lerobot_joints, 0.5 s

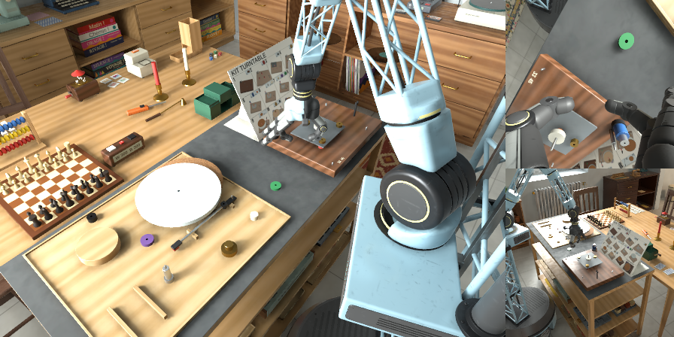R joints 33 30 -18 125 14 28 -78, 394 -400 947, -3 -2 -100, 96 28 -4, 50, tips 0 -37 159, 30 125 157, 0 35 161, -30 123 159. Torso joints 558. Base. Camera 223 590 1709, 25 -70 -67, -95 -32 -1
{"j1.pos": 33.3, "j2.pos": 29.8, "j3.pos": -18.3, "j4.pos": 124.7, "j5.pos": 14.4, "j6.pos": 27.9, "j7.pos": -78.4, "grip.pos": 33, "thumb_x.pos": 0.0, "thumb_y.pos": -37.4, "thumb_z.pos": 159.5, "index_x.pos": 30.3, "index_y.pos": 124.8, "index_z.pos": 156.9, "middle_x.pos": 0.0, "middle_y.pos": 35.4, "middle_z.pos": 161.5, "ring_x.pos": -30.3, "ring_y.pos": 122.7, "ring_z.pos": 158.8, "t1.pos": 558.3, "forward.pos": 0.0, "left.pos": 0.0, "turn_left.pos": 0.0}

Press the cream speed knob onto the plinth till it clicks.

{"j1.pos": 22.8, "j2.pos": 27.7, "j3.pos": -13.0, "j4.pos": 134.5, "j5.pos": 15.0, "j6.pos": 19.6, "j7.pos": -78.5, "grip.pos": 33, "thumb_x.pos": 0.0, "thumb_y.pos": -38.0, "thumb_z.pos": 159.8, "index_x.pos": 30.3, "index_y.pos": 124.7, "index_z.pos": 157.0, "middle_x.pos": 0.0, "middle_y.pos": 35.1, "middle_z.pos": 161.6, "ring_x.pos": -30.3, "ring_y.pos": 125.1, "ring_z.pos": 156.5, "t1.pos": 557.7, "forward.pos": 0.0, "left.pos": 0.0, "turn_left.pos": 0.0}
